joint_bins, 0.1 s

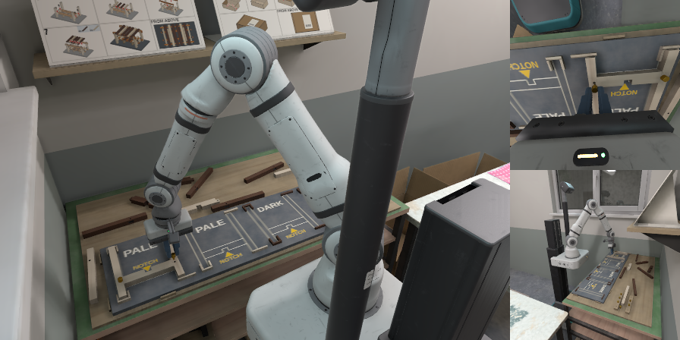R joints -41 28 123 -13 24 56, 416 285 74, 13 -1 -99, 6 100 0, 10. Torso joints 498. Base. Camera -311 446 751, 74 -43 -51, -51 -86 -1

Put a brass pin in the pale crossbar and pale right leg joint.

134 133 121 153 138 100 0 128 128 128 128
